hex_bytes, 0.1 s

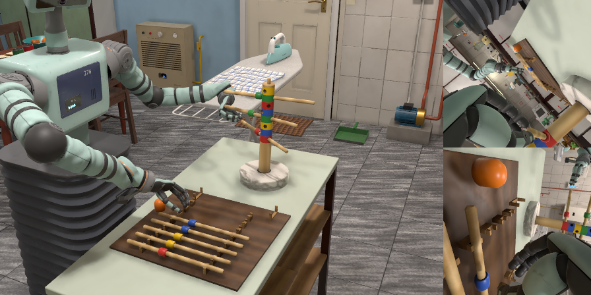R -134 760 1223, 65 67 -35, 47 1 88, 23, tips 13 22 104, 18 57 105, 3 57 105. L 44 679 1701, 68 17 -71, 72 0 69, 5, tips 13 -30 105, 17 -47 105, 3 -47 106. Base. Camera 1657, -1 42 91, 100 2 0

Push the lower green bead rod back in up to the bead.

800800800800800800B718008008008008008008008008008017FB813800800800F518008008008067EB80580D7F3806800800800
